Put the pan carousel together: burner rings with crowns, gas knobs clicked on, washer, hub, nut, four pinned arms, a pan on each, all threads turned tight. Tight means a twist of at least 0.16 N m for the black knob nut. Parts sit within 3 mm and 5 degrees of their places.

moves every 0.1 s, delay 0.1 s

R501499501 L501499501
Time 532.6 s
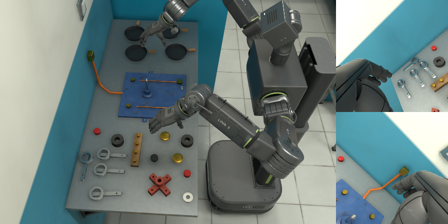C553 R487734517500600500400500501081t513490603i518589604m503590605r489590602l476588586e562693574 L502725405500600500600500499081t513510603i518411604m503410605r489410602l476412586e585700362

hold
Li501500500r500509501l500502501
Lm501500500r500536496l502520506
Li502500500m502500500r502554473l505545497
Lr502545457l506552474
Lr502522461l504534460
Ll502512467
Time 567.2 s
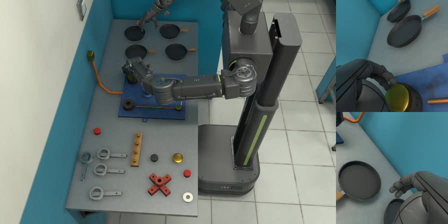C553 R475789614500600500402500479068t513499605i520580605m505580605r492534555l482533550e568726638 L455809540500600500546501411045t513490605i521432605m505433604r491464547l482465542e500741458

Lt500507500i499493500m500488500r500501506l501502505
Lt500502500m500498500r500501504l500500503
L502493497m500503500r500500503
L503484493m500504500r500500502l500500501e498487493
L506480482l500500501
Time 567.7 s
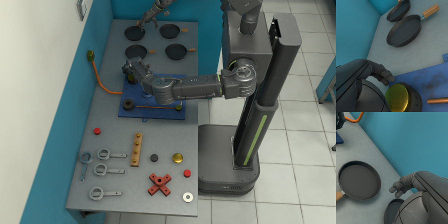C553 R475789614500600500402500479068t513499605i520580605m505580605r492534555l482533550e568726638 L455809540500600500546500411063t513498605i520423605m505421605r491466553l482466547e500740458

L510484467r500500502
L514491454l500500501
L517497444
L519499440r500501501e512490445
L521500438
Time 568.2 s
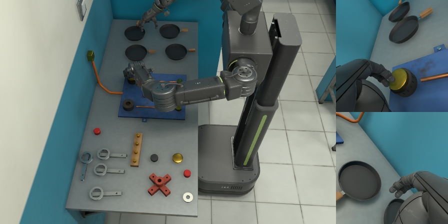C553 R475789614500600500402500479068t513499605i520580605m505580605r492534555l482533550e568726638 L459803526499600500546501411062t513498605i520423605m505423605r491466555l481466549e501734441

L523500438
L524500439
L525501439
L526501439e533495450
L527501440e536494453
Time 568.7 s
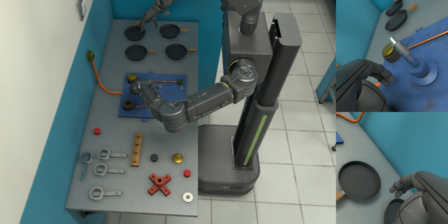C553 R475789614500600500402500479068t513499605i520580605m505580605r492534555l482533550e568726638 L469803499499600500546501411062t513498605i520423605m505423605r491467556l481466549e511731416

L529501441
L530501442
L531502442
L532501442
L533501443
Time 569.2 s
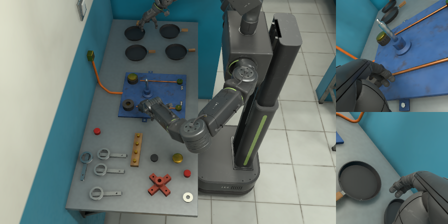C553 R475789613500600500402500479068t513499605i520580605m505580605r492534555l482533550e568726638 L481804473499600501546501411062t513498605i520423605m505423605r491467556l481466549e530730396

L534501444
L535502445
L536502445
L537501446
L538501446
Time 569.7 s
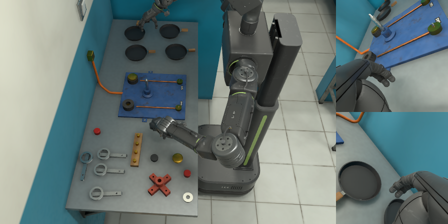C553 R475789613500600500402500479068t513499605i520580605m505580605r492534555l482533550e567726638 L496804448499600501546501411062t513498605i520423605m505423605r491467556l481466549e557730383

L539501448
L536501453e557502500
L531500460
L522501472
L512501485
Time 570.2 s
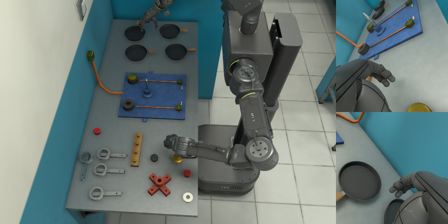C553 R475789613500600500402500479068t513499605i520580605m505580605r492534555l482533550e567725638 L512805427499600501546501411062t513498605i520423605m505423605r491467556l481466549e583731381

hold
hold
hold
hold
L501507499
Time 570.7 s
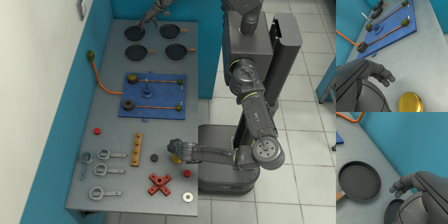C553 R475789613500600500402500479068t513499605i520580605m505580605r492534555l482533550e567725638 L514805423500600500546500411062t513498605i520423605m505423605r491467556l481466549e587731381

L500515499499500500500
L500521499
L500523500
L500520500
L501516500500500500500
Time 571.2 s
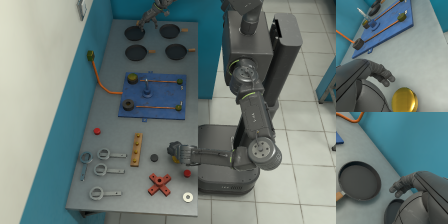C553 R475789613500600500402500479068t513499605i520580605m505580605r492534555l482533550e567725638 L514812422500600500546500411062t513498605i520423605m505423605r491467556l481466549e583731381

L501510499
hold
hold
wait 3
L500499501
hold
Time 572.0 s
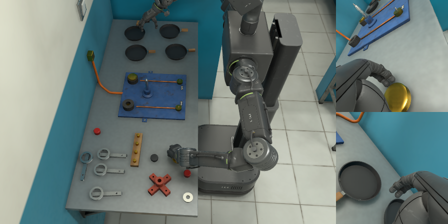C553 R475789613500600500402500479068t513499605i520580605m505580605r492534555l482533550e567725638 L514816422500600500546500411062t513498605i520423605m505423605r491467556l481466549e580731381

hold
hold
Lt500499500i500502500m500503500l501501501
Lt500493500i500508500m500508500
Lt500489500i500512500m500512500
Lt500489500i500511500m500512500
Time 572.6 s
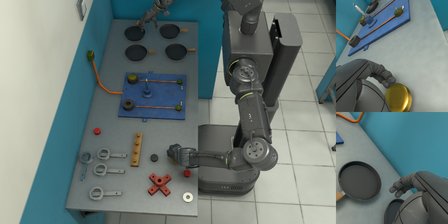C553 R475789613500600500402500479068t513499605i520580605m505580605r492534555l482533550e567725638 L514816423500600500546500411054t513495605i520428605m505428605r491467556l482467550e580731381

Lt500490500i500510500m500510500
L501500500t500502500i500501500m500501500
Lt500492499i500503499m500503499r500499499
Lt501483497i499506499m500506498r500500497l500500498
L501498500t502476495i499510498m500510497
L499489502l501500498
L496479506500498500500t501476495i499513498m500513497r500500498l501500498
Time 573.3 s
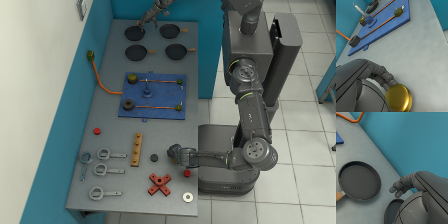C553 R475789613500600500402500479068t513499605i520580605m505580605r492534555l482533550e567725638 L514816423500600500546500411040t513488605i520435605m505435605r492467554l482467548e580731381

L488478516500494500500t501477495r500500498
L478484526500489500500r500500498l500500498
L469490536500484500500r500500498l500500498
L463492543500482500500
L460493546500481501500r500500498l500499498
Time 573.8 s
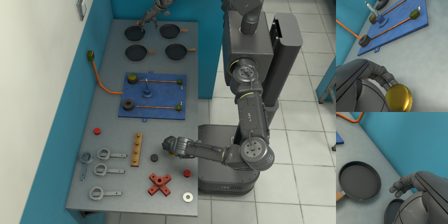C553 R475789613500600500402500479068t513499605i520580605m505580605r492534555l482533550e567725638 L507809430501600499556499417039t513488605i520436605m505436606r492467551l482467546e575730380

L459493548500480501500
L459493548501480501500
L460492549501479501500r500499499l500499499
L459493548501479502500
L459493548500479502500
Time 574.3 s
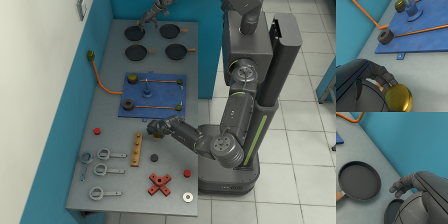C553 R475789613500600500402500479068t513499605i520580605m505580605r492534555l482533550e567725638 L488807451502600499578498437039t513488605i520436605m505436606r492467549l482466544e550732385

L459493547500480501500e441509536
L459493548500480501500t502476495r500499499e443506540
L459493547500480501500
L459493547500479501500
L460493547500479501500
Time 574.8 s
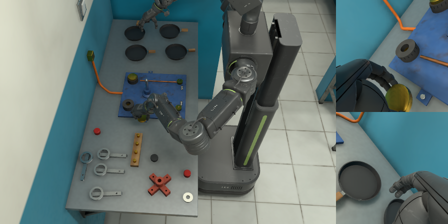C553 R475789613500600500402500479068t513499605i520580605m505580605r492534555l482533550e568726638 L470804472501600500593499464039t513488605i520436605m505436606r492465548l482465543e525735401

L461493545500480501500
L467494539499483501500
L474495530499487501500
L485497517500492501500
L494498507e493499514
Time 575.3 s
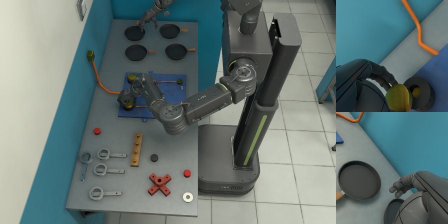C553 R475789614500600500402500479068t513499605i520580605m505580605r492534555l482533550e568726638 L453802491501600500600499492039t513488605i520436605m505436606r492465548l482465543e508739422

hold
hold
hold
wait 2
L501499498
L501499497
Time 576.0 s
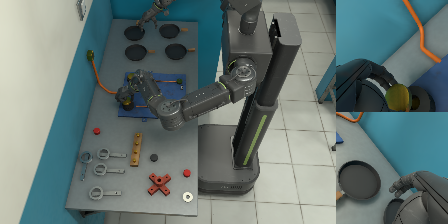C553 R475789614500600500402500479068t513499605i520580605m505580605r492534555l482533550e568726638 L451802494500600500600500495039t513488605i520436605m505436606r492465548l482465543e507738425

hold
hold
hold
L503504505
L504509509
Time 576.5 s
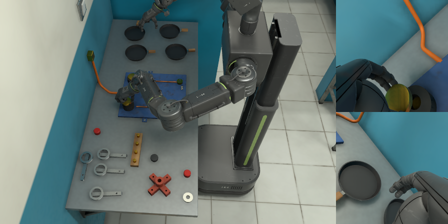C553 R475789614500600500402500479068t513499605i520580605m505580605r492534555l482533550e568726638 L451802493500600500600500495039t513488605i520436605m505436606r492465548l482465543e507738425

L504512509
L503512504
L502512501
L501511499
L501507499
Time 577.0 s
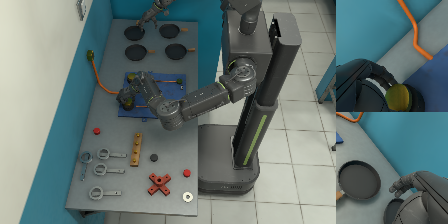C553 R475789614500600500402500479068t513499605i520580605m505580605r492534555l482533550e568726638 L452808496500600500600500495039t513488605i520436605m505436606r492465548l482465543e506741428

hold
hold
L501501499t502482496i498509498m500510497r500499499
Lt501494499i499503499m500503499r500499500
Lt500501500i500499500m500499500r500501500
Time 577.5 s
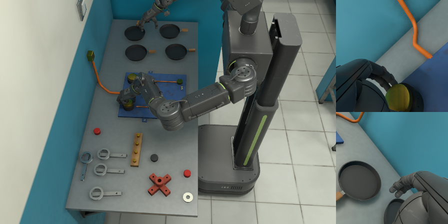C553 R475789614500600500402500479068t513499605i520580605m505580605r492534555l482533550e568726638 L452809496500600500600500495040t513488605i520436605m505436605r492465547l482465543e506743428

Li501498500m500498500r500501500
Lt499501500i501498500m500497500
Lt500501500i500497500m500497500
Lt500505500i500494500m500493501r500500501l500500501
Lt500508500i500491500m500488501r500500503l500501503
